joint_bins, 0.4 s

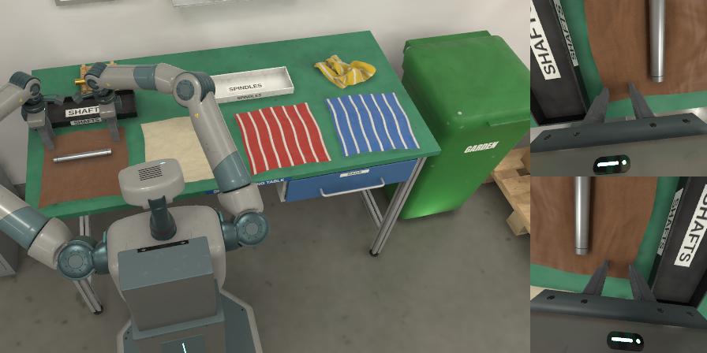R joints 129 -9 -124 70 -38 74 -31, 598 130 879, 0 0 -100, 100 1 0, 45. L joints 130 48 -122 96 -65 87 -50, 600 349 879, 1 0 -100, -100 0 -1, 44. Torso joints 443. Base. Camera -653 -50 2195, 58 -18 -80, -23 -97 5

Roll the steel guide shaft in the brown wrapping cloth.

127 128 128 128 127 128 128 90 128 129 128 129 127 128 128 88 128 128 128 128
